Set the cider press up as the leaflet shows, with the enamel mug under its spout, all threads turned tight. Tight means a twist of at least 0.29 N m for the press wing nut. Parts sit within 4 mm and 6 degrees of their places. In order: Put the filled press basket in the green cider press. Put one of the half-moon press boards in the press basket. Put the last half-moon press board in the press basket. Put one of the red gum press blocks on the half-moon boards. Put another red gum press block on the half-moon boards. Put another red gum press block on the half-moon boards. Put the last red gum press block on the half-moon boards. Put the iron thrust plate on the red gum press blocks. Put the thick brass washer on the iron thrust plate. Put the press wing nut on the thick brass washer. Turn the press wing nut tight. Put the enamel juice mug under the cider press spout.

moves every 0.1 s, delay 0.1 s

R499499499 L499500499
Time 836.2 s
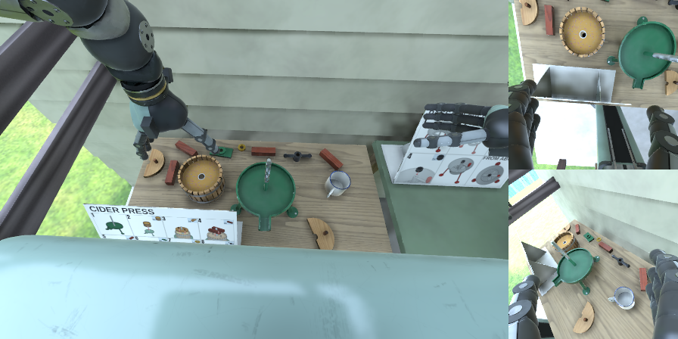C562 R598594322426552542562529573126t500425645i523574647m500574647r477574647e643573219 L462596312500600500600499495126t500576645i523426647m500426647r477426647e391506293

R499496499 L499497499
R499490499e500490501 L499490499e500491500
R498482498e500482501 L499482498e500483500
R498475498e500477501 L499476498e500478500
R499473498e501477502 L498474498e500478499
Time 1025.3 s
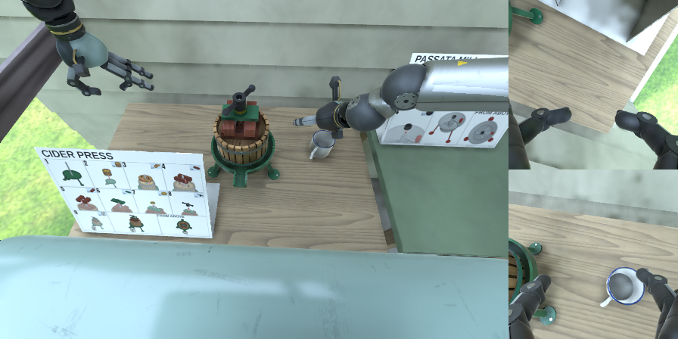C562 R550627359485577562597500523103t500439645i523603629m500560647r477599633e624536290 L408600360499600498405499470046t500533629i523399631m500469630r477397629e386512292

B459479499
B468484499
B479489500
B491495500
hold
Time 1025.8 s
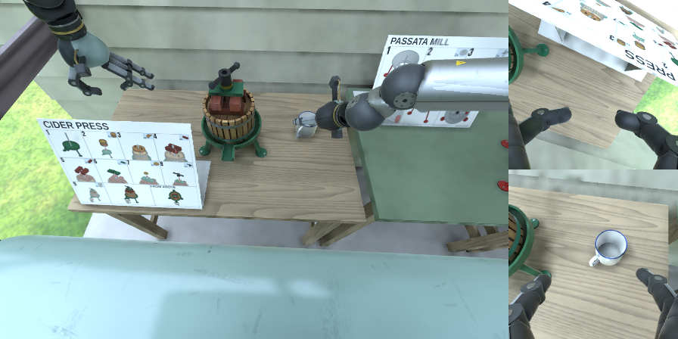C562 R549627360485577562597500523103t500439645i523603629m500560647r477599633e624537291 L408599361499600498405499470046t500533629i523399631m500469630r477397629e386512294

hold
hold
hold
hold
hold
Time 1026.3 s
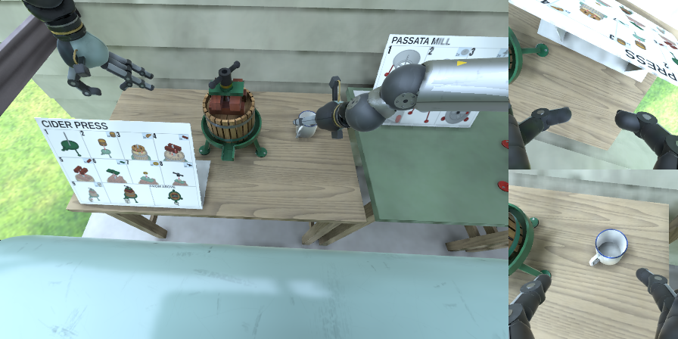C562 R550627358485577562597500523103t500439645i523603629m500560647r477599633e625536289 L408600360500600498405499470046t500533629i523399631m500469630r477397629e387512292

hold
hold
hold
R500501501501503500500
R500504503502506500500
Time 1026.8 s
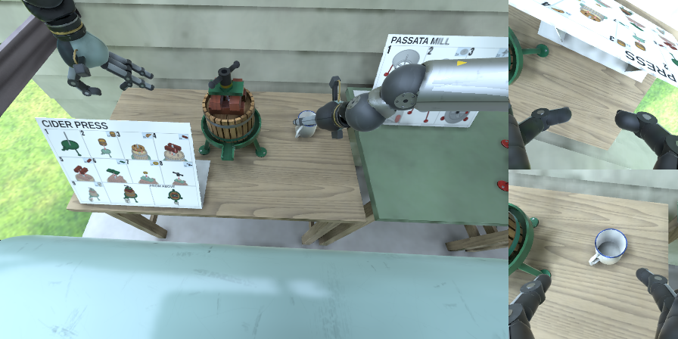C562 R550627359485577562597500523103t500439645i523603629m500560647r477599633e625536289 L408600360499600498405499470046t500533629i523399631m500469630r477397629e387512292

R500508507503510500500
R501511510504513500500
R500514512504515500500
R500514513505517500500
R500514513505517500500
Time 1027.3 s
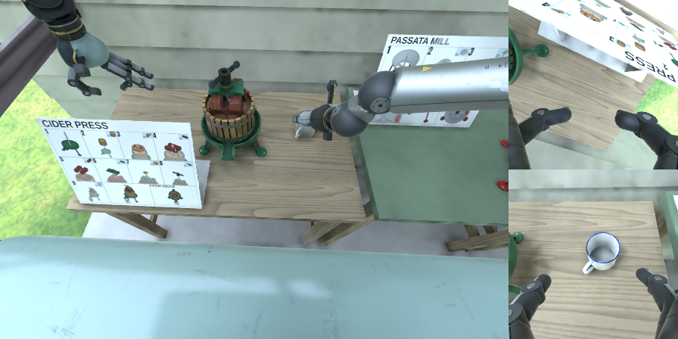C562 R550633364498574567600499504103t500439645i523603629m500560647r477599633e616540298 L408600360499600498405499470046t500533629i523399631m500469630r477397629e387512292

R500513513505517499500
R500513512505517499500
R499514512505517499500
R500515513505517498500
R500514513505517498500e456521517
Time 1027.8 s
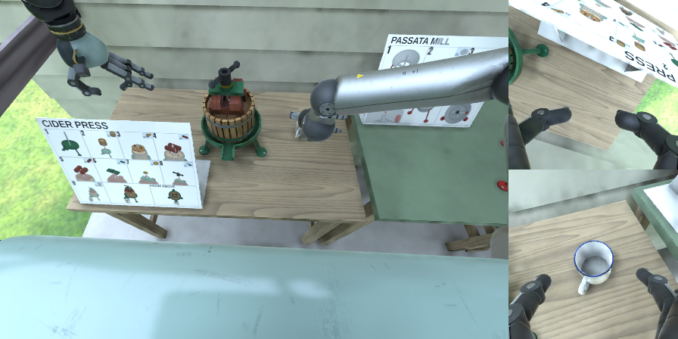C562 R551640371521567571596500472103t500439645i523603629m500560647r477599633e598549310 L408600360499600498405499470046t500533629i523399631m500469630r477397629e387512292

R500514513504517498500e453517514
R500514512504517498500e449514511
R500512511504516497500e451512509
R500511510504514498500e456511505
R500507508503511499500e469510502
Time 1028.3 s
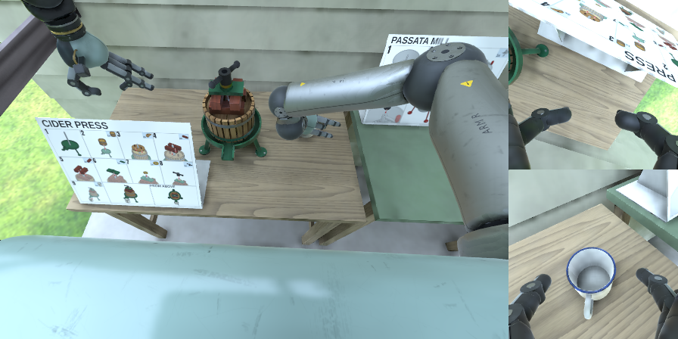C562 R551648379545560566583499444103t500439645i523603629m500560647r477599633e574558317 L408600360499600498405499470046t500533629i523399631m500469630r477397629e387512292

R501505504502507499500e479510500
R501502501501503499500
hold
hold
hold
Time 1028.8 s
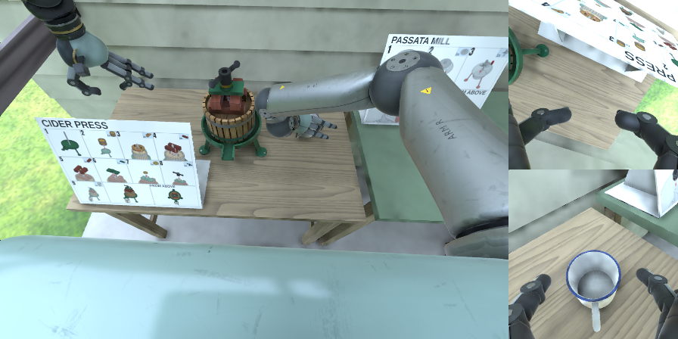C562 R551650381554557562576500435103t500439645i523603629m500560647r477599633e564561318 L408600360500600498405499470046t500533629i523399631m500469630r477397629e387512292

R504508502
R507517506
R508522507
R506523506500499501500
R504520503
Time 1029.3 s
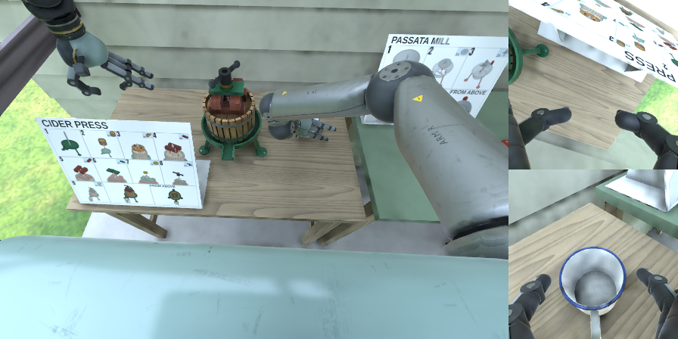C562 R553657384554557562576500435103t500439645i523603629m500560647r477599633e564565317 L408600360500600498405499470046t500533629i523399631m500469630r477397629e387512292

R502514501
R501507499
R501502498
hold
hold
hold
